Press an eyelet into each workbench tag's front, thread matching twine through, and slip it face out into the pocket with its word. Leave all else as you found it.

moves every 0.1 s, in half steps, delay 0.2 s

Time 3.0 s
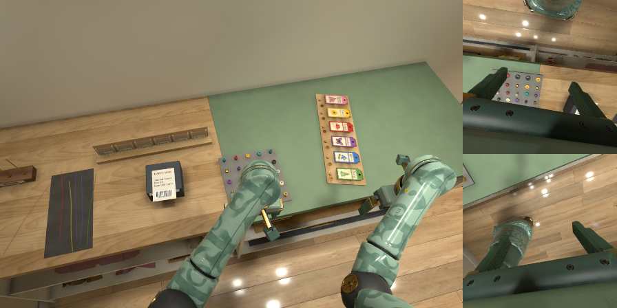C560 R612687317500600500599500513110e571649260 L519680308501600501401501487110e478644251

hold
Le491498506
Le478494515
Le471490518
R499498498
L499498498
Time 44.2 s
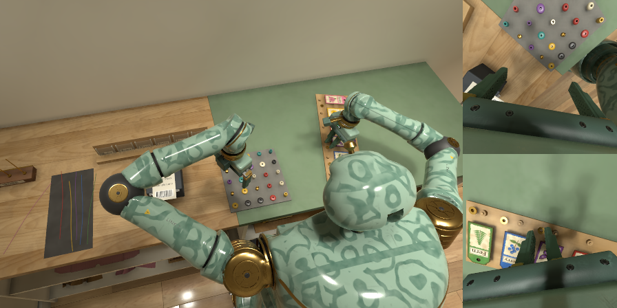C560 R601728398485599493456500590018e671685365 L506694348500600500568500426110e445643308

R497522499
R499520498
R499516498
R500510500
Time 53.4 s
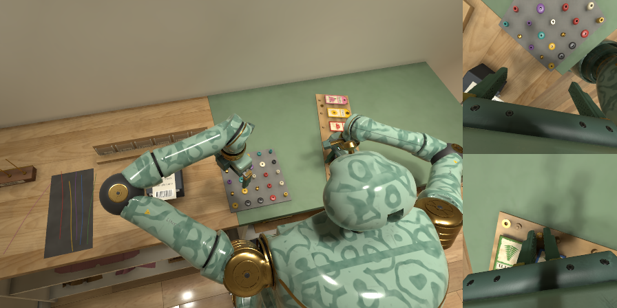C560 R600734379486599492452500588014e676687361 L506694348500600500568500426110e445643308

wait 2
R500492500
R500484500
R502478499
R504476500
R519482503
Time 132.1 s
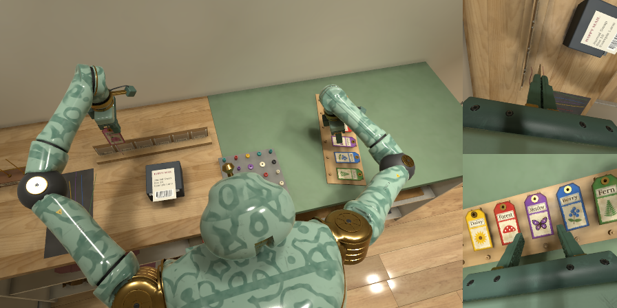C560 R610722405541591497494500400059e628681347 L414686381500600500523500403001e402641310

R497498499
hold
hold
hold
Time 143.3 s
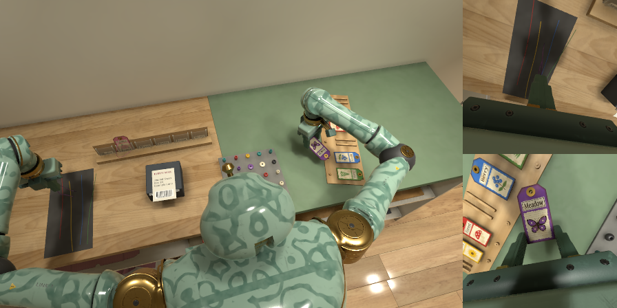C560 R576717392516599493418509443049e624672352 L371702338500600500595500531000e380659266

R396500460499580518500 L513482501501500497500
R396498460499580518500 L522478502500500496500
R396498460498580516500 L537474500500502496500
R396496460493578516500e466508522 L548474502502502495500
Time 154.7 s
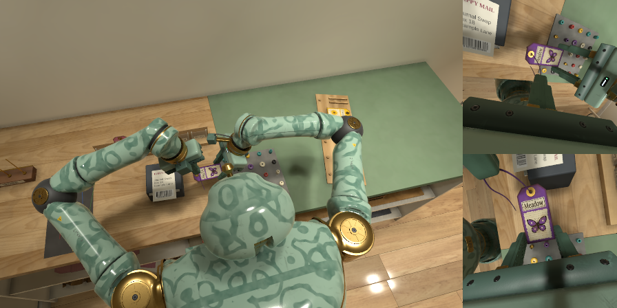C560 R495705356454588487473500596049e592670369 L480689345535593510590464526000e398662311

R497518497490500534500 L501524502
R497510497493500520500 L500512500
hold
hold
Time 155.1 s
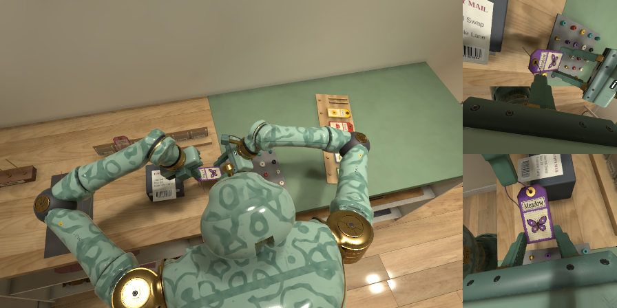C560 R494709356435574481472500596049e600682365 L480696346537592511589461525000e397666310

hold
hold
hold
hold
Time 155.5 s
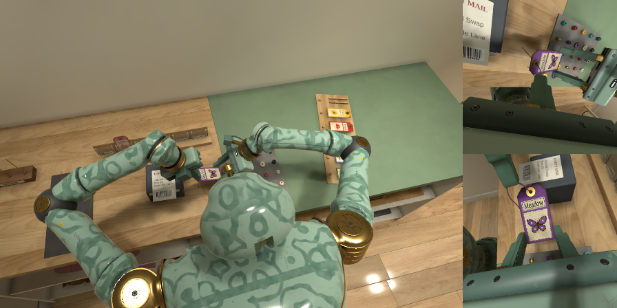C560 R494710356433572481472500596049e601684364 L480696346537592511589461525000e397666310

hold
hold
hold
L499498498500500500526
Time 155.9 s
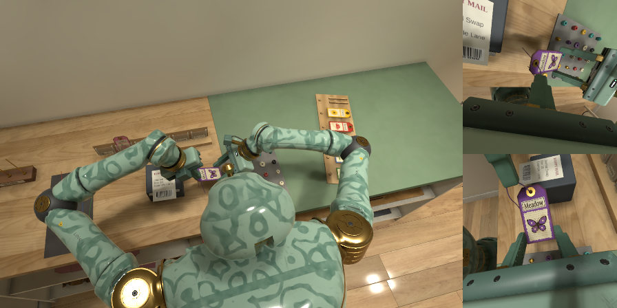C560 R494710356433572480472500596049e601684364 L480696346537592511589461525000e397666310

hold
hold
L502500499
hold
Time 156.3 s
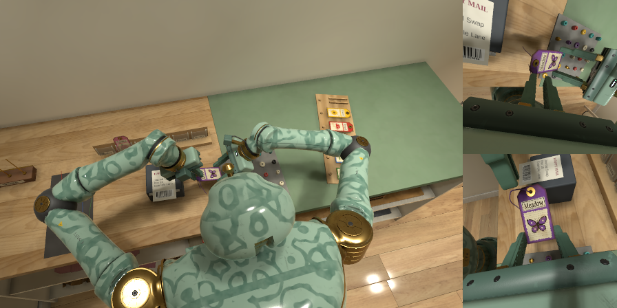C560 R494710356433572480472500596049e601684364 L480696346537592511589461525026e397666310

hold
R499500498501500502500 L497492499
R499502498500500504500 L488474496501500497500
R497504499499502509500 L480464499503500490497
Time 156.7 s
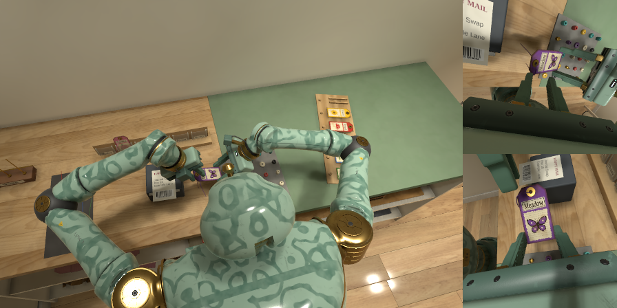C560 R494710356433572481472500596049e601684364 L480696346537592511589461525026e397666310

R497502497496500512500 L480480508506500478500
R495500498495500515500 L481502518510500466500
R493498499495500519500 L481510523511500459500
R495494498494500522500 L481508523513498458500
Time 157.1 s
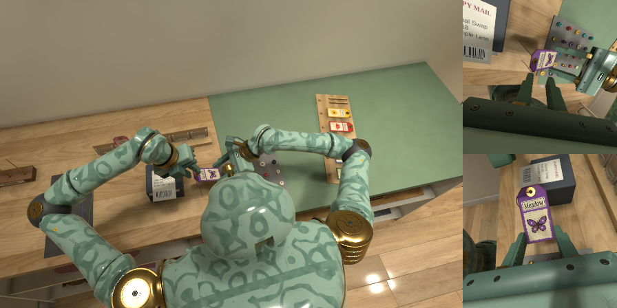C560 R493710355429567479472500596049e604688362 L477692347547587513584451524023e391670302

R497490497495500519500 L483506522513498458500
R497488497495500515500 L484502519510500461497
R497486497496500510500 L487498516510500470500
R497486499497500508500 L496496512507500480500
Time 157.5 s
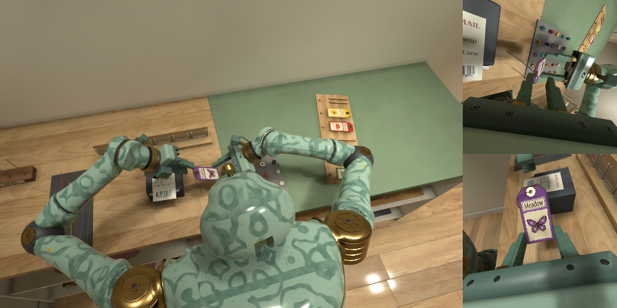C560 R492709355420556477472500596049e607693359 L473694352571567520565426519023e387682290

R499488498 L512502508
R500490500 L526510507
L531518507500500500500
L528520506
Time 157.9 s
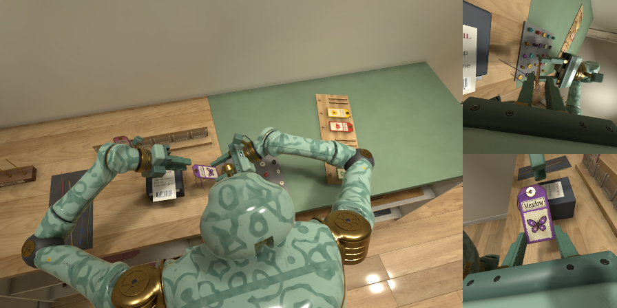C560 R491707355418551476472500596049e607693358 L473693354579557522555418516020e387686288

L521516504
L516508502
L509504501
L504502500500500500480
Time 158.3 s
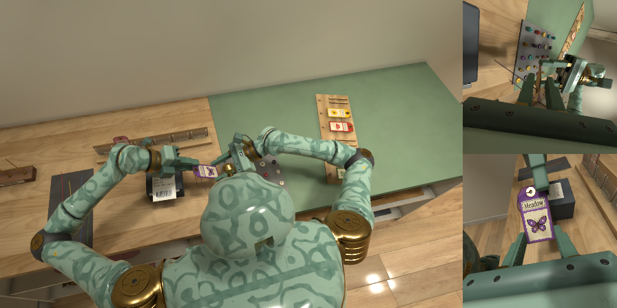C560 R491706355418551476472500596049e607693359 L479697356579557522555418516020e389688292

hold
hold
hold
hold
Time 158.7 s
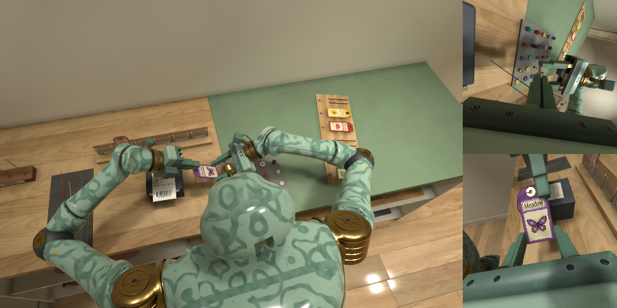C560 R491706355418552476473500596049e607693359 L479698356579557522555418516001e390689293

hold
hold
hold
hold
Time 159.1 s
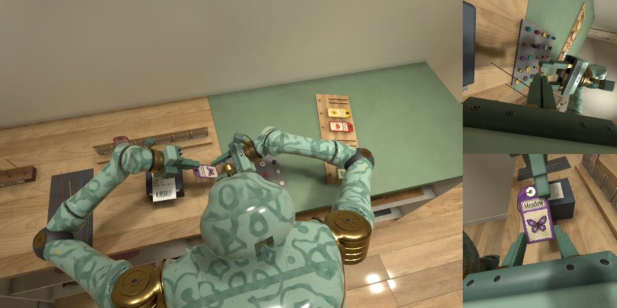C560 R492706355418552476473500596049e607693359 L479698356579557522555418516001e390689293

hold
hold
hold
hold
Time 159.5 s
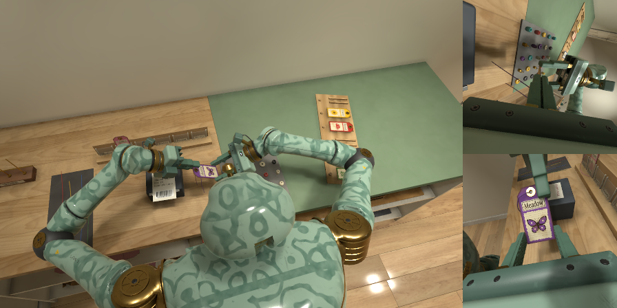C560 R492706355418552476473500596049e607693359 L479698356579557522555418516001e390689293

hold
hold
hold
R501500497500500500519
